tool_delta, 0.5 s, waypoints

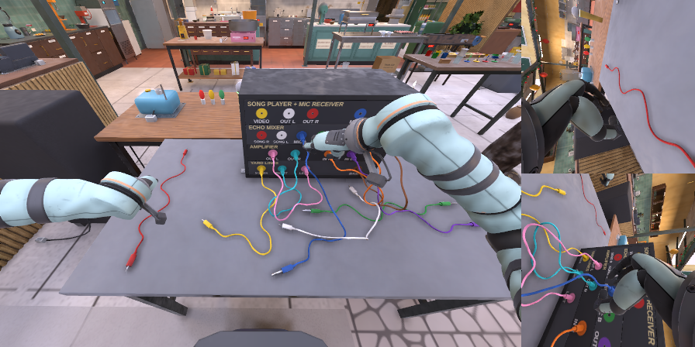R 156 286 351, 17 85 50, -91 -6 41, 14, tips 14 21 90, 14 58 92, 5 36 62. L -330 404 300, -52 85 6, -4 5 -100, 13, tips 14 -21 91, 14 -58 92, 6 -37 62. Base. Head 0 35. Camera 521, 0 71 70, 100 0 0

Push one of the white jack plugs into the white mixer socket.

R517407527534497554501t500499500i500500500m500500500 L500500500500500500501t500500499i500500500m500500500 B500500500 E499500
